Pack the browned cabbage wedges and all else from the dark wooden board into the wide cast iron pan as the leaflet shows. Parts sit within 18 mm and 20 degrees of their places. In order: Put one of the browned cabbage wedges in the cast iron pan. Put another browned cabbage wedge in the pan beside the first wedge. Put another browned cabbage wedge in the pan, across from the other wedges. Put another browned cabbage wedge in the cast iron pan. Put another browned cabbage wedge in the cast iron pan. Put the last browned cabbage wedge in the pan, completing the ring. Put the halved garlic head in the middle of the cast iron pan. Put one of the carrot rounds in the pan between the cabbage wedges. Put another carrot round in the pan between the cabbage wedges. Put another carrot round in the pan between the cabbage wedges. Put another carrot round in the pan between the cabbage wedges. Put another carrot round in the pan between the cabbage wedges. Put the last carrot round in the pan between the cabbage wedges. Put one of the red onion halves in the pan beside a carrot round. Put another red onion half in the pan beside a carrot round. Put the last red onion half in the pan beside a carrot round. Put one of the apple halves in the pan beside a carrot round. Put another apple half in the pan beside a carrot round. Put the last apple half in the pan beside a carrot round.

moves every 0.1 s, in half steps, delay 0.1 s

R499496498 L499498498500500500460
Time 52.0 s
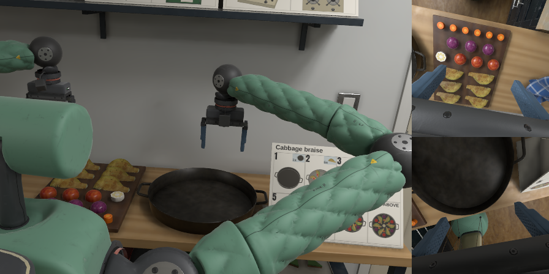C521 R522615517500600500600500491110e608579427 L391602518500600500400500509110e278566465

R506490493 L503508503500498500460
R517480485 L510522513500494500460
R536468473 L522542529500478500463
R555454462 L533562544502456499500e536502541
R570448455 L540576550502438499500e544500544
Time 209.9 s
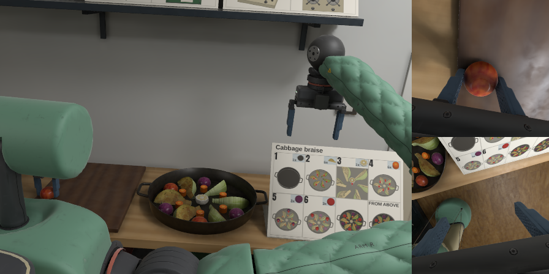C521 R578588481500600500600500491110e623591378 L373675537500600499599500486052e268598469

L502456499
L525438502
L554438504
L581456509e563464557
L598478512
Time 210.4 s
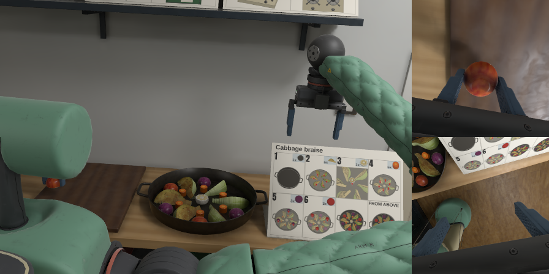C521 R578588481500600500600500491110e623591378 L384663538500600499599500486052e276590475

L604492512502502499500
L605496509
L606496511502502499500e593484568
L606498511500504500500e599484567
L606496511e599490562
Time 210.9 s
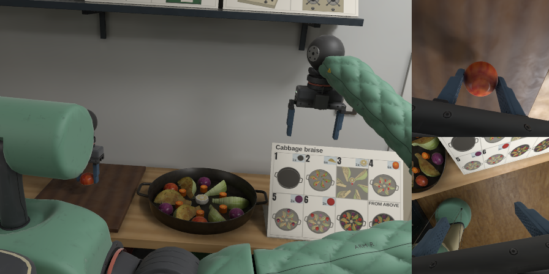C521 R578588481500600500600500491110e623591378 L413662542499600500599501484052e299584492

L606496511501504497500e598496556
L604498512e601498553
L604498512502502499500
L603498510500502500500
L606498511500504500500
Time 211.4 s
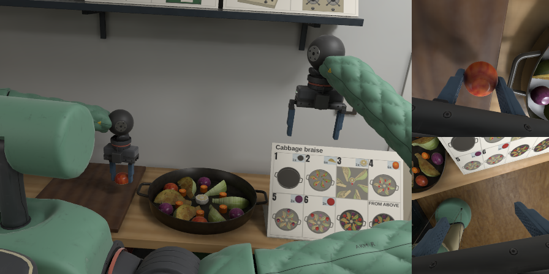C521 R578588481500600500600500491110e623590378 L443662545499600499598500481052e325583505

L602496511502504499500
L603496510e606506530
L603496510501502497500e609508527
L603496510501504497500e610514524
L604496512502504499500
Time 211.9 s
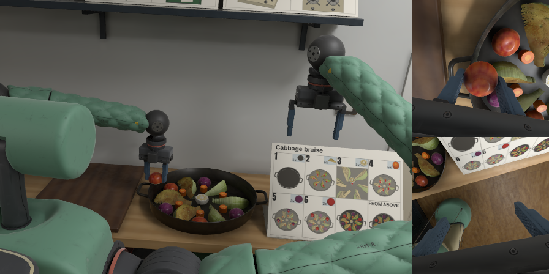C521 R578588481500600500600500491110e623590378 L472662548500600499598500478052e352583513

L604496512
L606498511500502500500
L604498512500504500500
L602496511502504499500
L603496510
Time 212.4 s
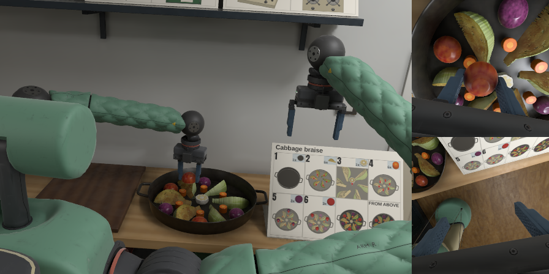C521 R578589481500600500600500491110e623590378 L501662552499600499597501475052e381587515

L604496512501502497500
L604496512502504499500
L602500511
L601506509
L588526510
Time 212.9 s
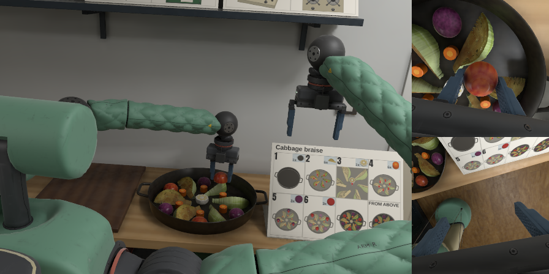C521 R578588481500600500600500491110e623590378 L530663555499600499596500473052e412594510

L565546508
L535558504
L507556501
L494542501
L495526498e522528494
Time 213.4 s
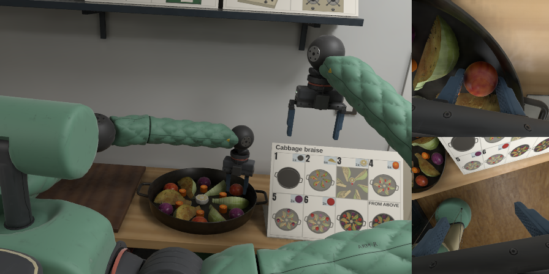C521 R577588481500600500600500491110e622589378 L540677557500600500596500473052e423604508

L497512497e523522494
Le521518493
hold
hold
L497500499500500500510
L497500499500500500509
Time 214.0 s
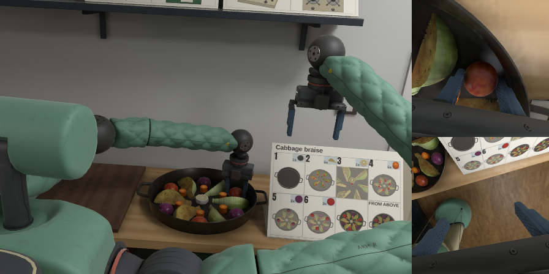C521 R578588481500600500600500491110e622590378 L540679557500600500596500473052e423604508

hold
hold
L497494499
L497478499
L497454497
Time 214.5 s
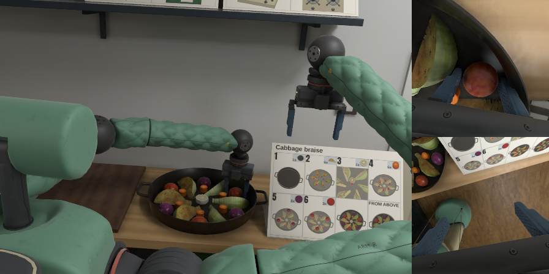C521 R578589481500600500600500491110e622590378 L540678557500600500596500473061e423604508

L497422497
L494398496
L481390493
L464398488
L439414482
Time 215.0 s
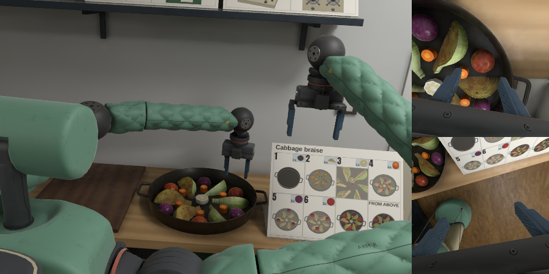C521 R578588481500600500600500491110e622590378 L536653555500600500596500473061e418590507

L420428475
L413446474
L415454473e429470508
L435468477e452480505
L458478484e475492503
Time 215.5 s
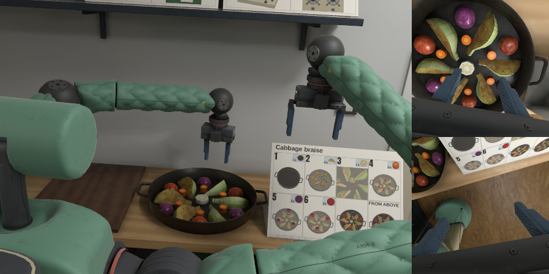C521 R577588481500600500600500491110e623590378 L516639549500600501596500473061e395577510

L481490491
hold
hold
hold
hold
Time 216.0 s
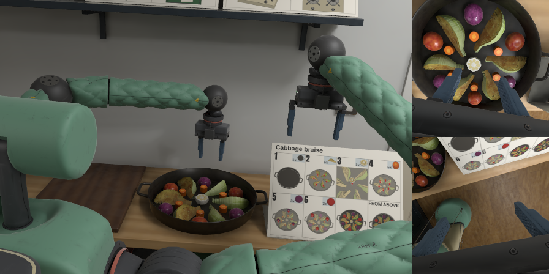C521 R578589481500600500600500491110e623590378 L514638549500600500596500473061e392577510

hold
L497496497
L497496497
hold
hold
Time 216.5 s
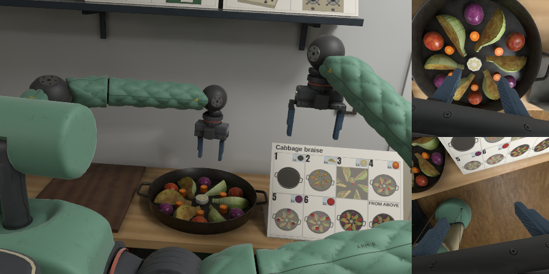C521 R578588481500600500600500491110e623590378 L513638549500600500596500473061e392576510

hold
hold
hold
hold
hold
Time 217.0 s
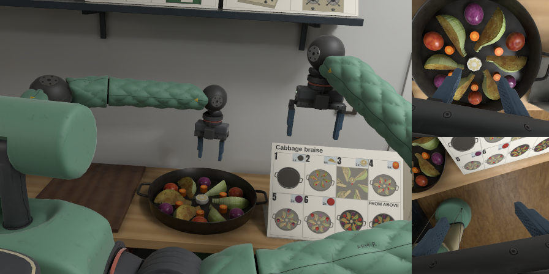C521 R578588481500600500600500491110e623590378 L513638549500600500596500473061e392576510

done
